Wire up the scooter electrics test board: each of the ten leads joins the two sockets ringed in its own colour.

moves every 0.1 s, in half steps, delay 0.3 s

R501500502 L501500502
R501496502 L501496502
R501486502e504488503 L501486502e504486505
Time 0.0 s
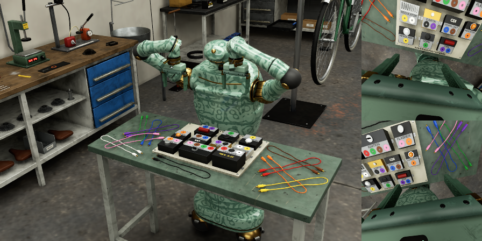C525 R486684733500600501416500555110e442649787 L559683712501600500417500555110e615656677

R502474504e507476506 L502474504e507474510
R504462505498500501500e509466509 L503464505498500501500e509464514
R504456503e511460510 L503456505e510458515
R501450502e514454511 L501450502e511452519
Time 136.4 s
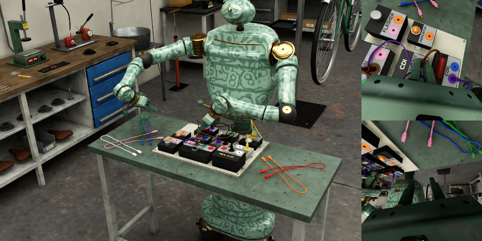C525 R456717739563565542434516573040e446660782 L515735713447580527546500589010e613699677

R493554507516512502500
R497538502506506501500
R498526501
R500514500 L501500502
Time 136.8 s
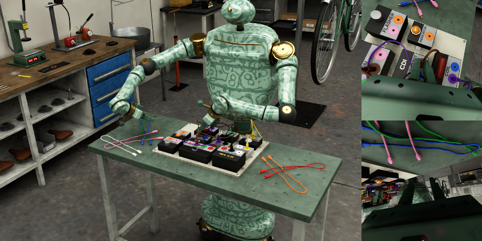C525 R452732743569558544446501584040e450668775 L514735713447581527546500589010e612699677

hold
hold
hold
hold
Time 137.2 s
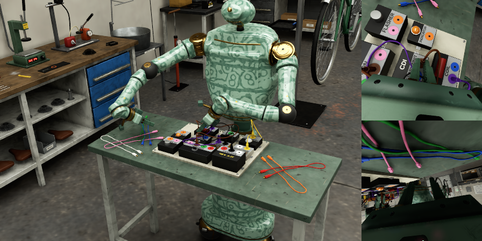C525 R452736743570557543448500585040e452672772 L514735713447580527546500589010e612699677

R509510506500496500482 L503502501
R519524511500494500500 L506504501
R521538510500492500500 L506504501
R514544507500490500500 L503504501
R509544503 L500508500
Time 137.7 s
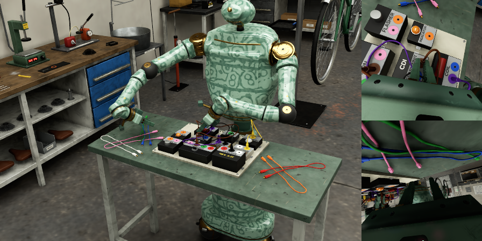C525 R453737744569557544447500584023e452672772 L515735713447580527546500589010e613699677

R506538501 L500510500
R501526502 L501512502
R500516500 L501514502
R500510500
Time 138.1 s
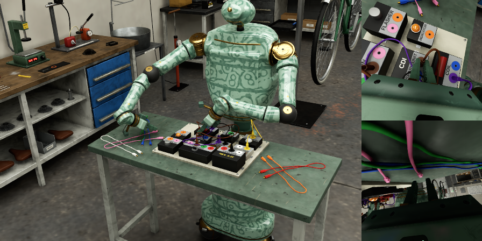C525 R456746745567557548442500581022e455677770 L515737713447580527546500589010e613699677

hold
hold
R498502501498498501478
hold
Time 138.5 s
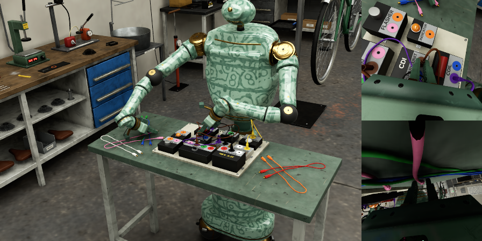C525 R457750746567557548442500581022e458680767 L515737713446579527546500589010e614700678

hold
R499502498500500500500
hold
hold
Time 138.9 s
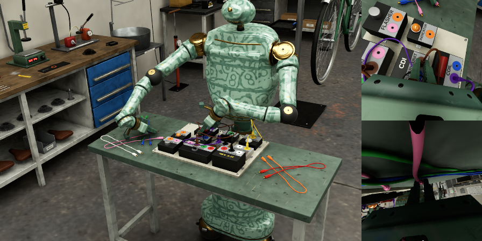C525 R456750746566557548441500581011e458680768 L515737713446580527546500589010e614700677

hold
hold
R499486498 L501518502
R499466498498500501500 L501522502
R494444499489496505500
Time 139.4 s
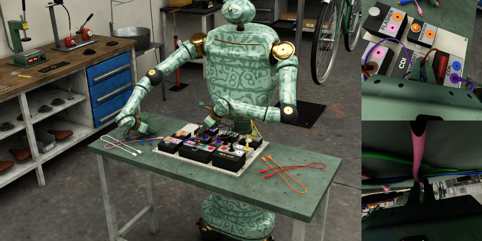C525 R456750746566557548441500581011e458680767 L515737713446580527546500589010e614700677

R492432498479492509500 L501524502
R489422498470488512500
R486418497467486512500
R483418496467486512500
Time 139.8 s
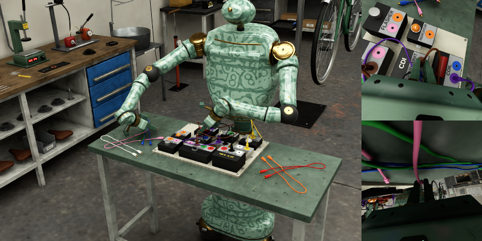C525 R456744745564560547440501580011e453675774 L515737713445579528546500589010e615700678

R482420495468486513500
R481420493467486515500
R480420494467486515500
R477420494468486513500
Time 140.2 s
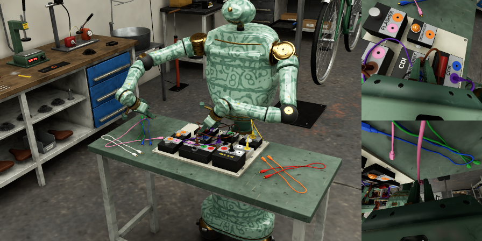C525 R453727745554576537432513572011e445664790 L515737713445579528546501589010e615700678

R477422494468486513500
R476420492468484513500
R478420493468484513500
R477418491465486513500
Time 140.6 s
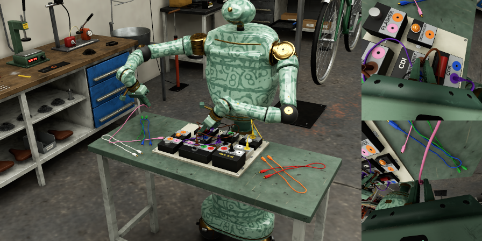C525 R449710743541588522423521560011e443656802 L515737713445579528546501589010e615700678

R476420492465486513500
R476420492467486515500
R476418492467486515500
R475418490467486515500
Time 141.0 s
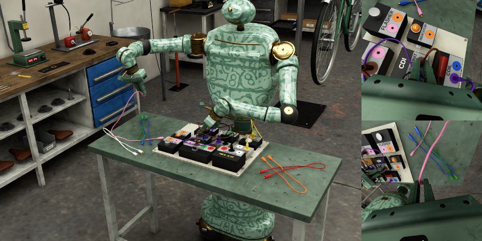C525 R444692742530595503415526546011e443649810 L515737713445579528546501589010e615700678

R477418491468486513500
R479416490467486515500
R477414491467486515500
R478412493467486515500
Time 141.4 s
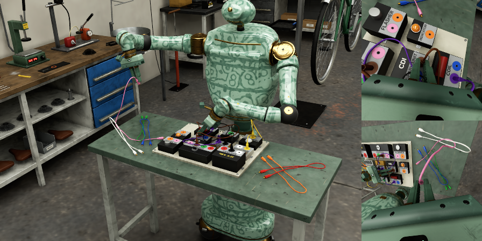C525 R439675740521596481408526530011e444645817 L515737713445579528546501589010e615700678

R480414491467486515500
R482416490467486515500
R483412489467486515500
R485412491467486515500
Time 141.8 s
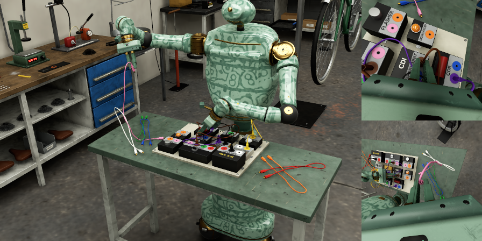C525 R435656738514591460403521514011e445642820 L515737713445579528546501589010e615700678

R486410493467486515500
R488412493467486515500
R490410492467486515500
R491414494476490511500
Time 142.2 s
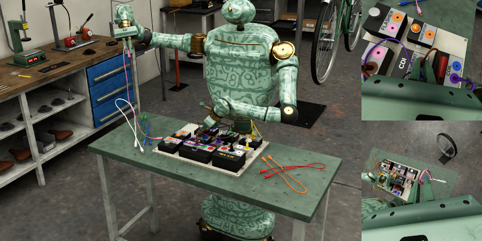C525 R431637737510579440401512499011e445640821 L515737713445579528546501589010e615700678

R493422497489496505500
R496434498
R498446497
R498460497
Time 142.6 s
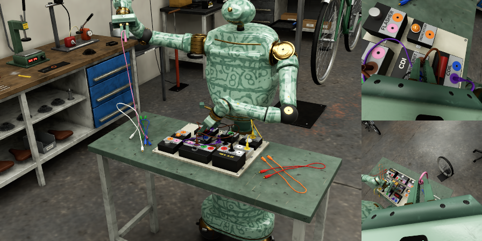C525 R429618736509566425401501488011e445637819 L515737713445579527546501589010e615700678

R496474498
R496498498
R499524498
R497554499
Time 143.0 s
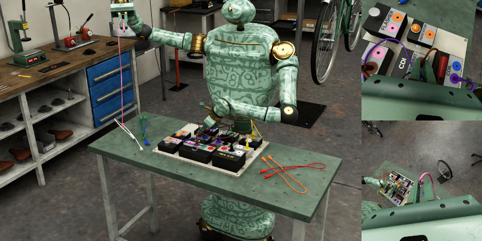C525 R429606735509565424401500488011e445630812 L515737713445579528546501589010e615700678

R497570499e502542547
R499568498
R500552500
R499530498
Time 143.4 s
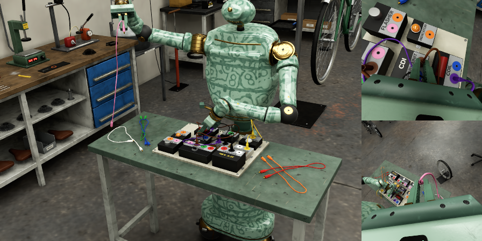C525 R429610735509565424401500488011e445633814 L515737713445579528546500589010e614700678

R499512498
R499502498
hold
hold
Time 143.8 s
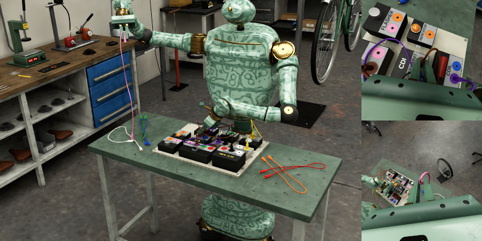C525 R429622735509565424401500488011e446639822 L515737713445579528546501589010e615700678

hold
R496502498
hold
hold
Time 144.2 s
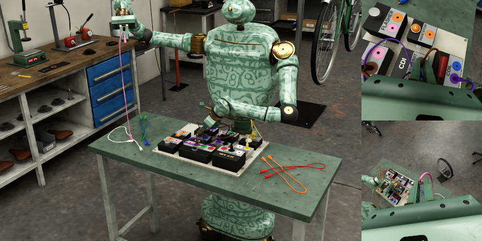C525 R429622735509565424401500488011e446639822 L515737713445579528546501589010e615700678

hold
hold
hold
hold
